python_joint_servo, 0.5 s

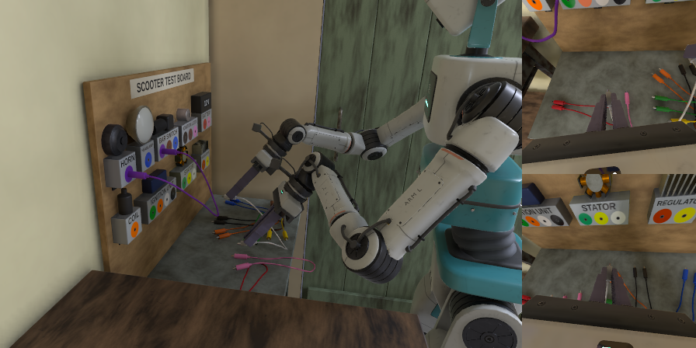R joints 45 17 -49 85 30 -65 42, 640 -34 882, 60 31 -74, 19 -95 -24, 11. L joints 31 16 -55 103 -3 -97 73, 523 118 832, 59 22 -78, 35 -94 0, 11. Torso joints 390. Base. Camera 211 958 1320, 31 -89 -33, -94 -33 3
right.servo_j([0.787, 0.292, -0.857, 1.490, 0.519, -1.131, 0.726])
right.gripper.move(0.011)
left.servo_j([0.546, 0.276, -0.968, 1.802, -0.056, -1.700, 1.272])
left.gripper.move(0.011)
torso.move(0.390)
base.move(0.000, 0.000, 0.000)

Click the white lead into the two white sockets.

right.servo_j([1.056, 0.123, -0.919, 1.179, 0.459, -1.242, 0.631])
right.gripper.move(0.000)
left.servo_j([0.650, 0.378, -0.939, 2.068, -0.014, -1.829, 1.171])
left.gripper.move(0.000)
